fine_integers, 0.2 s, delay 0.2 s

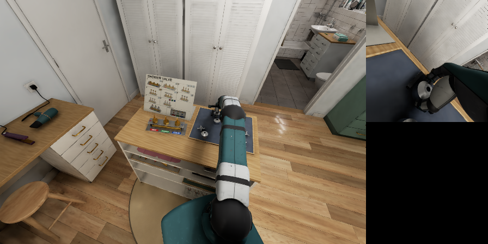R 725 -344 30, 0 0 -100, 89 -46 0, 45, tips 15 16 124, 24 76 125, 6 76 125. Base. Head -16 46. Camera -8 150 775, 68 -19 -71, -28 -96 0
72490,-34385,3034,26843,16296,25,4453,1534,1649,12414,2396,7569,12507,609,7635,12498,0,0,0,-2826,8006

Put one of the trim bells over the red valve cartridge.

72374,-33725,6712,26702,16439,12,2884,1534,2621,12341,2296,6969,12507,609,7035,12398,0,0,0,-2832,8005
